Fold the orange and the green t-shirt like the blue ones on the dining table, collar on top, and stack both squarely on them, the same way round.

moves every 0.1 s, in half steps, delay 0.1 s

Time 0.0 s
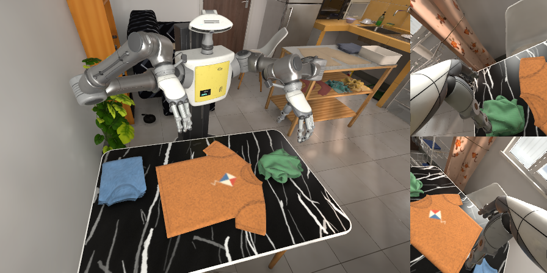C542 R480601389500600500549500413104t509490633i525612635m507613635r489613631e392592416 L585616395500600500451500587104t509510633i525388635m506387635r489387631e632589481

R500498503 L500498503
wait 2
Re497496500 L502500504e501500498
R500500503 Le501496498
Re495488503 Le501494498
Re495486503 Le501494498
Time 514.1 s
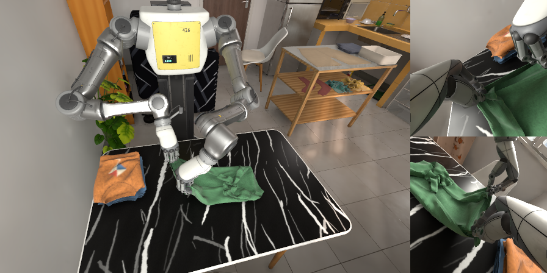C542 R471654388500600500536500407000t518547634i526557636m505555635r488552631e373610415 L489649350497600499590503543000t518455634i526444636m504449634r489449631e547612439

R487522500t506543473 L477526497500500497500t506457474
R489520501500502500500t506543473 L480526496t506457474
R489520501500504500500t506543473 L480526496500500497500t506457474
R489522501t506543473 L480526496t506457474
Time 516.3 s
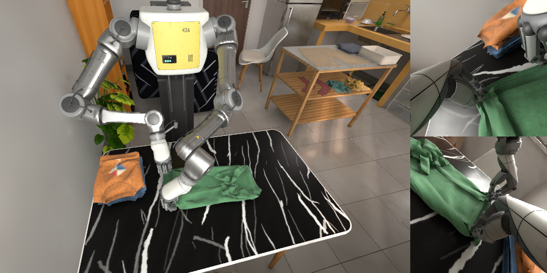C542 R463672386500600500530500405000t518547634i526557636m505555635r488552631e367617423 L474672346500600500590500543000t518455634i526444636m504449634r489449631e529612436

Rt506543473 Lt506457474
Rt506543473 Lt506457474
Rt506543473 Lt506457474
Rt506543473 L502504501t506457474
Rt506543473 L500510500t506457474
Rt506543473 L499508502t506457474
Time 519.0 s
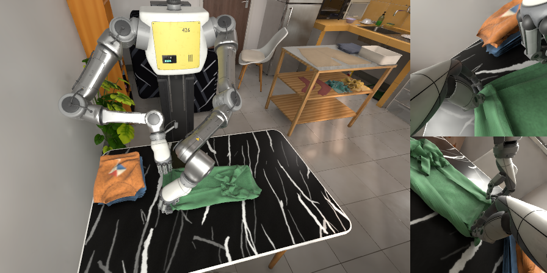C542 R463672386500600500530500405000t518547634i526557636m505555635r488552631e368617423 L474674346500600500591500542006t518456632i524434634m507433635r489435631e527612436

Rt506543473 Lt499503501i501499501r500502500
Rt506543473 Lt499503501i501498501
Rt506543473 L500488503
Rt506543473 L500478503r500501500
Rt506543473 L500474503500498500500t499505500i500501500r500496500
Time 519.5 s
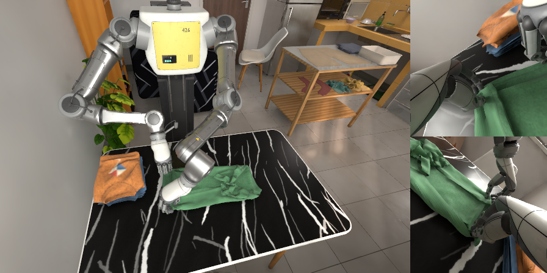C542 R463672386500600500530500405000t518547634i526557636m505555635r488552631e368617423 L474674346500600500591500542011t517461634i525433635m507433635r489437632e528612436

Rt506543473 L500474503t499508500i500498500m500497500r500492500
Rt506543473 L500474503t499507500i500497500m500496500r500492500
Rt506543473 L502474501
Rt506543473 L502480501
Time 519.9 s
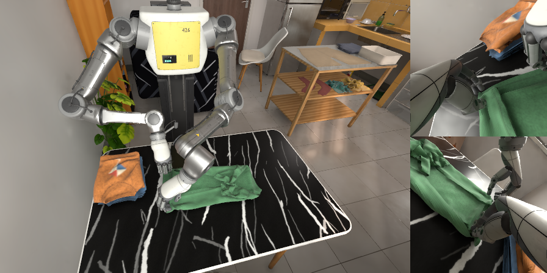C542 R463672386500600500530500405000t518547634i526557636m505555635r488552631e368617423 L474669346500600500590500543020t516468634i525431635m507431635r489430631e529612435

Rt506543473 Li500499500
Rt506543473
Rt506543473
Rt506543473
R502494501503502503500t506543473 L516486505
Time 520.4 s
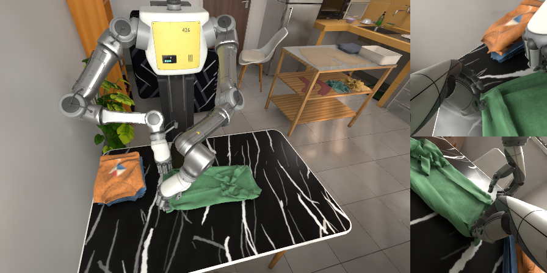C542 R463672386500600500530500405000t518547634i526557636m505555635r488552631e368617423 L474666346500600500590500543023t515469634i525429635m507429635r489429632e530611435

R500490500506502502500t506543473 L538472508500500503500
R501486498509502502500t506543473 L551466508499500504500
R503486497510502503500t506543473 L552466509499500504500
R503488497510500503500t506543473 L552468509499500504500
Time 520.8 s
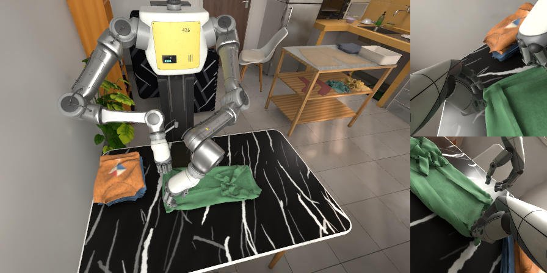C542 R463671386499600505529505404000t518547634i526557636m505555635r488552631e368616422 L482661347498600499590502543023t515469634i525429635m507429635r489429632e536612436

R501488496510500503500t506543473 L552470509501502506500
R500490490512502505500t506543473 L554478510501502506500
R503492487513502506500t506543473 L556484510499500504500
R507494485513500506500t506543473 L560488513499500504500
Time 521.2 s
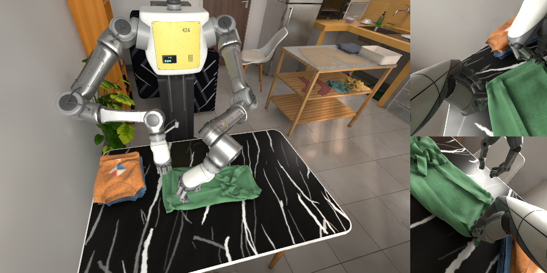C542 R463669384496599513528513405000t518547634i526557636m505555635r488552631e370613419 L491656348495600499590505542023t515469634i525429635m507429635r489429632e546613439

R507494485515500504500t506543473 L561488511499500507500
R505494484515500504500t506543473 L558490511499500507500
R505494484515500504500t506543473e519478477 L558488511499500504500
R504498483515500504500t506543473 L558490511499500504500
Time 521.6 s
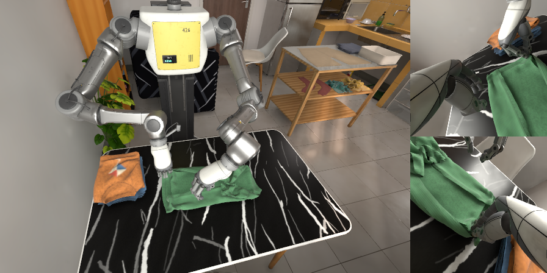C542 R464668381492597525527526407000t518547634i526557636m505555635r488552631e373610414 L505654350490599497590510542023t515469634i525429635m507429635r489429632e555614443

R505502481516500505500t506543473 L555494512501500506500
R508506478518500507500t506543473 L554496510501500506500
R508510478519500505500t506543473 L554496510499500504500
R508512478519500505500t506543473 L554498510499500504500
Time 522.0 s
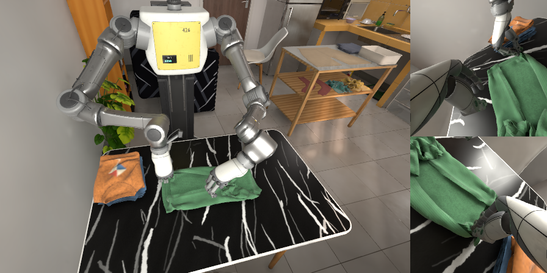C542 R465669377489593536526538411000t518547634i526556636m505555635r488552631e379606410 L516653351487599497590513543023t515469634i525429635m507429635r489429632e562614446

R505512478519500505500t506543473 L551498511499500504500
R504506485512500505500t506543473 L535500508
Rt506543473 L515498504500500503500
Rt506543473
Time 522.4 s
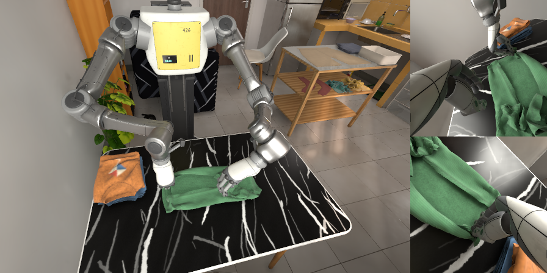C542 R466672373486586548524550417000t518549633i525556636m505555635r488552631e385604407 L526653353483599496589517542023t515469634i525429635m507429635r489429632e567614449

Rt505537476
Rt505537476
Rt505537476
Rt505537476 L499500502
Rt505537476i492472485
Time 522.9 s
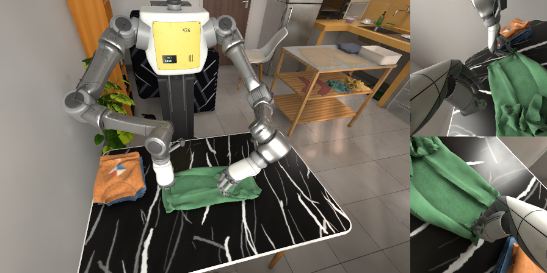C542 R466672373486587548524550417000t519552632i526557636m505555635r488552631e386604407 L526653353483598496589517542023t515469634i525429635m507429635r489429632e567614449

Rt505537476 L499498502
Rt505537476
Rt505537476
Rt505536476
Rt505536476
Rt505536476
R500498500t505536476
R499498494503500500500t505536477
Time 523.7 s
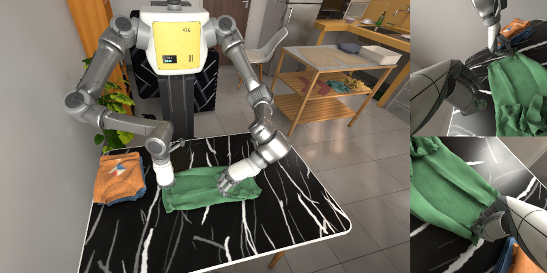C542 R466672373486587548524550417000t519554632i527557636m505553634r488552631e386604407 L526653353483598496589517542023t515469634i525429635m507429635r489429632e567614449

R499496489507500501500t505536477
R496494486507500501500t505535477
R496496486507500501500t504534477
R497500487t504534477m500498499
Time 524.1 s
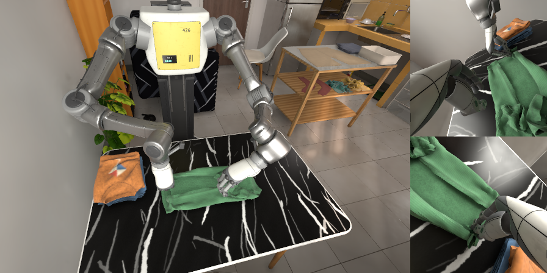C542 R466671370485584552524554419000t520556631i528558637m505544629r488552631e387603406 L526653353483598496589517542023t515469634i525429635m507429635r489429632e567614449

R500504487504500501500t504534477m500499500
R500506487504500501500t504534477
R499506489503500503500t504534478
R499502494502500501500t499498500i496492497m501509505r500504500
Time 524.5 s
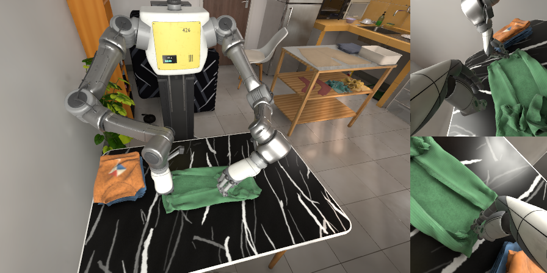C542 R466672367485582555523557421000t520556631i528558637m505543629r488552631e390603405 L526653353483598496589517542023t515469634i525429635m507429635r489429632e567614449

Rt504534477i490470485m500499499r500500501
Rt505535477
Rt505536477
Rt504533478m500498499
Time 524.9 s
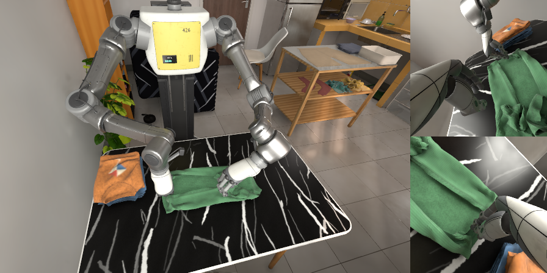C542 R466673367484582556523558422000t520556631i528559637m505544629r488553632e391603404 L526653353483598496589517542023t515469634i525429635m507429635r489429632e567614449

Rt504533478
Rt504532478
Rt504532478
Rt504532478
Rt504532478
Rt504532478
Rt504532478
Rt504532478
Rt504532478
Rt504532478
Rt504532478
Rt504532478
Rt504532478
Rt504532478
Rt504532478
Rt504532478i490472487
R501482498493498499500t503526483i491475488m500503501r500502500
R501458493483496496500t499503496i495492496m501515505r500512501
R500454497478488492500t495476503i497510498m500528506r500517500
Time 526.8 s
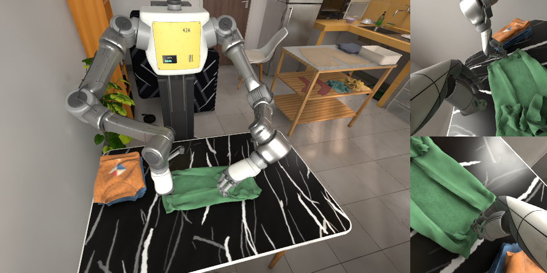C542 R466670366484584552524554420000t520556631i528559637m505545630r488553632e390602404 L526653353483598496589517542023t515469634i525429635m507429635r489429632e567614449

R496468507482476490500t495472503i498516499m501523504r500517500
R496480515485470490500t495474504i500515500m500512502r500509499
R496482515485468490500t498488501i499508500m501508501r500508499e467490506
R496482515485468490500e467490506
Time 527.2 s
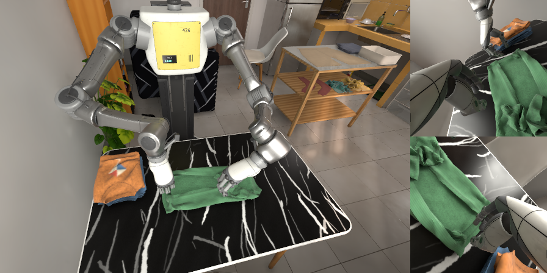C542 R465664367483591536542540419028t515528634i526574636m506570635r488572631e383600405 L526653353483598496589517542023t515469634i525429635m507429635r489429632e567614449

R497482516486468489500e467492509
R496484517486468489500t500499500m500501500
R495484516485470490500
R495486516488468490500
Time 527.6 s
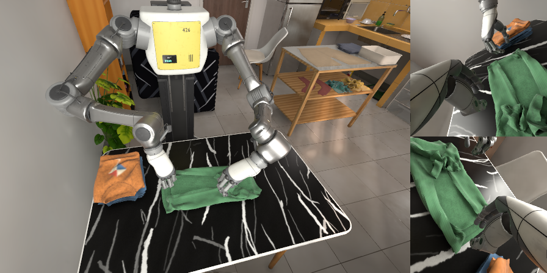C542 R465661369483596523561529426033t515526634i525575635m507576636r488576631e375598407 L526653353483598496589517542023t515469634i525429635m507429635r489429632e567614449

R494490513490466490500
R494496513493468489500
R496498515496466489500
R495500512498466490500
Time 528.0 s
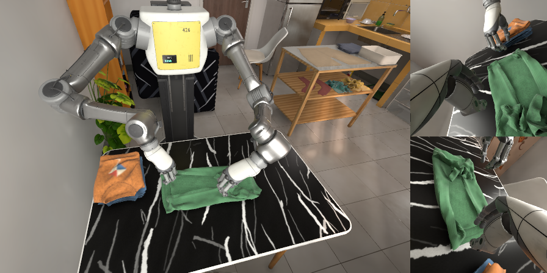C542 R464659371486599510581517445034t514526634i525575635m507576636r488576631e368597410 L526653353483598496589517542023t515469634i525429635m507429635r489429632e567614449

R497500513498466490500
R497500513498466490500
R497500513498464490500
R495500512498464490500
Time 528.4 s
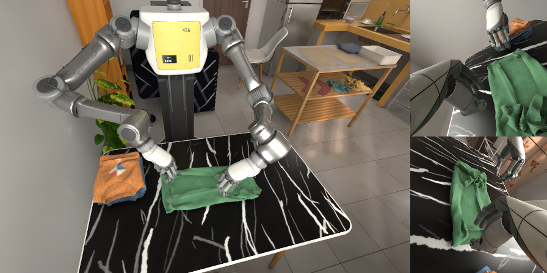C542 R463660374491600505594510468034t514526634i525575635m507576636r488576631e363594411 L526653353483598496589517542023t515469634i525429635m507429635r489429632e567614449

R495498512496466489500
R497500513496466489500
R497500513498466490500
R498500509498474493500
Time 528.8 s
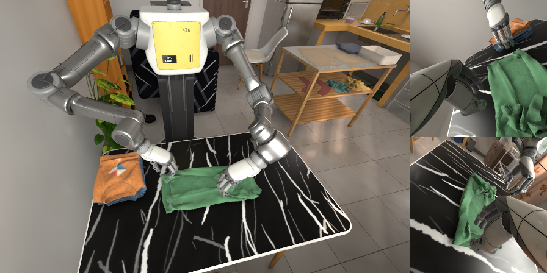C542 R463660376499600500600501494034t514526634i525575635m507576636r488576631e361590411 L526653353483598496589517542023t515469634i525429635m507429635r489429632e567614449

R499498504
hold
hold
L496498502t500502500i500499500m500499500r500499500
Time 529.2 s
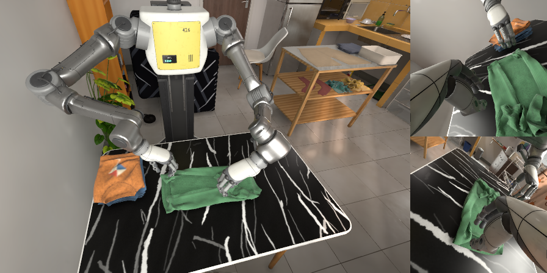C542 R462660376501600499600499502034t514526634i525575635m507576636r488576631e360589411 L526653353483598496589517542023t515469634i525429635m507429635r489429632e567614449

R502502504502498501500 L476500501500500497500t499505500i500496500m500495500r500496500
R502504504 L454502499501500496500i500495500r500495500
R503504503 L443502497501498493500
R502504504500498500500 L441504496501498493500
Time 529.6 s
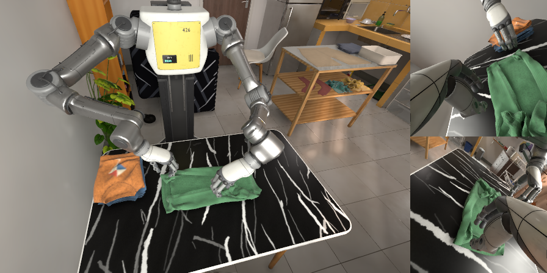C542 R463661376500600500600500503034t514526634i525575635m507576636r488576631e361589411 L520653352485599497589515543032t515473634i525425635m507425635r489424632e565614448

R502504504 L443504497501500496500
R503504503499498502500 L444504498501500496500e471496482
R505504504 L444502498499498494500
R505504504500498500500 L443502497499498494500
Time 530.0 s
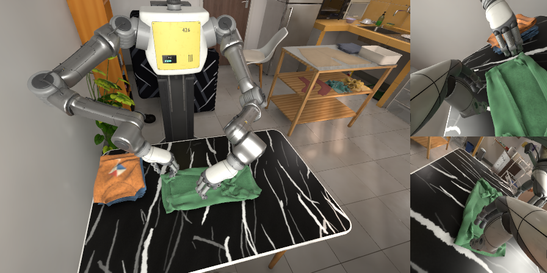C542 R463662377500600500600500504034t514526634i525575635m507576636r488576631e362590410 L509655351489599498589511543033t515474634i525424635m507424635r489424632e559615445

R502504504 L443502497501500496500
R503504503500498500500 L443504497501500496500
R505504504 L446506497499498494500
R505504504e511498493 L447510498499498494500
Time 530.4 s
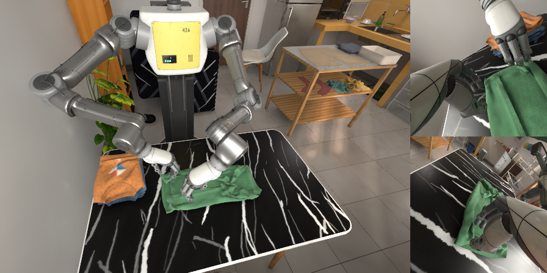C542 R464664377500600500600500506034t514526634i525575635m507576636r488576631e363591410 L495656350494600499589506544033t515474634i525424635m507424635r489424632e551614442

R506508505499498502500 L450518501501498496500
R506510505 L453526500501498496500
R506510505500498500500 L453530500499498494500
R506510505 L455530502499496494500
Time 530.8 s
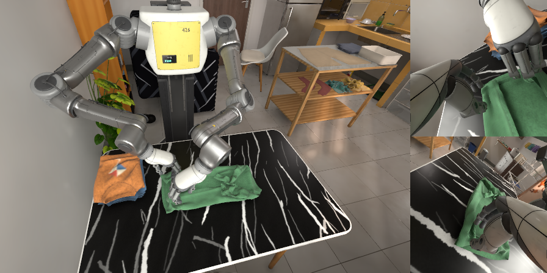C542 R465666377499600500600501507034t514526634i525575635m507576636r488576631e364591409 L484661349498600500589502546033t515474634i525424635m507424635r489424632e543614439

R505514504 L460530501
R505520504 L467536502500498497500
R505530504500498500500 L479544501
R503536503 L490546502
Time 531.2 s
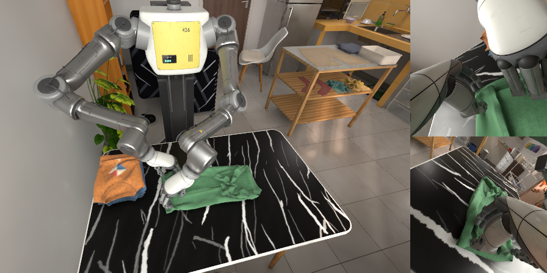C542 R466670378500600500600500508034t514526634i525575635m507576636r488576631e365593410 L476669349501600500588499547033t515474634i525424635m507424635r489424632e534615439

R500524503 L497528503
R500508503
L502498504
hold
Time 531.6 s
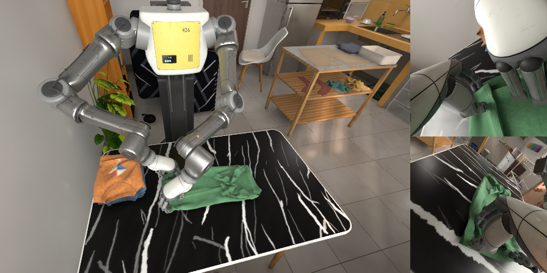C542 R466675378500600500600500508034t514526634i525575635m507576635r488576631e367596410 L475675349501600500588499547033t515474634i525424635m507424635r489424632e531616439

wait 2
R500500503 L500498503
R500502503 L500500503
R500504503 L500502503
R503504503 L502502504
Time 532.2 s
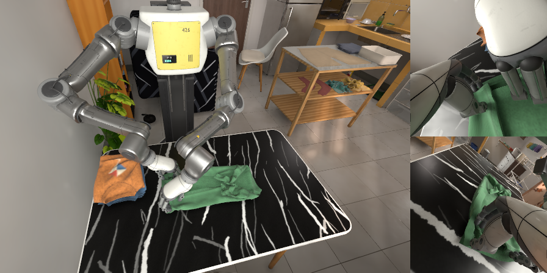C542 R466675378500600500600500508034t514526634i525575635m507576635r488576631e367596410 L475675349501600500588500548033t515474634i525424635m507424635r489424632e531617439

R503502503
R502502501 L502502504
R500502503
L500502503
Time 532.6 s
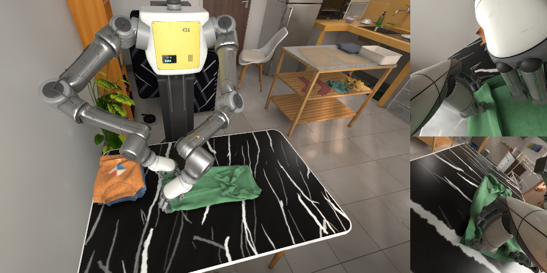C542 R466676378500600500600500508034t514526634i525575635m507575635r488576631e367597410 L475676349501600500588500548033t515474634i525424635m507424635r489424632e531617439

R500502503i500501500 L502502501
R502504501m500501500
L503500503
Lt500501500
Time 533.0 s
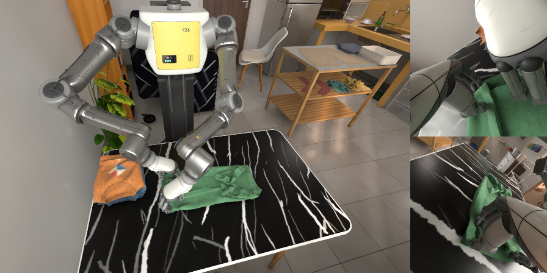C542 R466676378500600500600500508033t514526634i525575635m507575635r488576631e367597410 L475676349501600500588500547033t515474634i525424635m507425635r489424632e531617439

Ri501502501 Lt500501501
hold
Lm500499501
Ri500502500 Lt500501500
Rm500502501 L500502503
hold
R500504503
L503502503t500501500
hold
L503504503
hold
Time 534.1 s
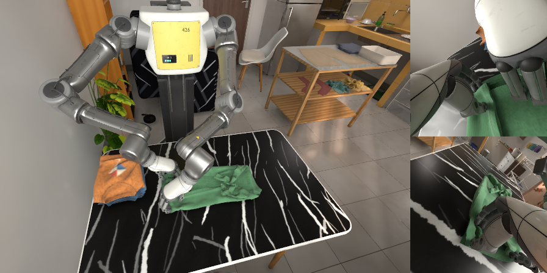C542 R466676378500600500600500508034t514526634i525575635m506575635r488576631e367597410 L475676349500600500588500547033t514474634i525424635m507425635r489424632e531617439

Rm500502502
hold
Lm499498501
Rt500500499m500503501
hold
Lm500498501
Rt500502500i500498500m500498500r500498500 Lt500498500i500502500m500502500r500503500
Rt500503501i500496500m500495500r500496500 Lt501495500i500504500m501505500r500505500
R499506502i500495500r500496500 Li500504500r500506500
